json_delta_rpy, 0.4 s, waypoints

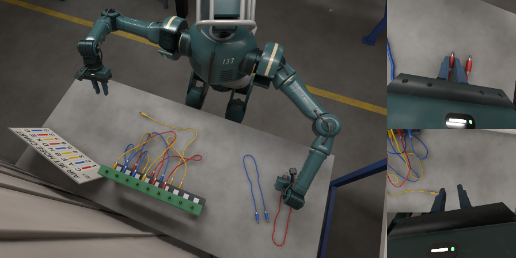R 361 -432 1033, 32 6 -95, 17 -99 0, 28. L 372 463 816, -60 -1 -80, -4 100 1, 12. Base. Camera 742 191 1935, -36 -18 -91, -37 93 -3

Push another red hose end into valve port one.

{"left": {"position": {"x": 30.1, "y": -18.1, "z": 132.3}, "rotation": {"roll": 0.0, "pitch": -3.9, "yaw": 13.5}, "grip": 0.00}, "base": {"forward": -0.1, "left": 0.0, "turn_left": 0.0}}
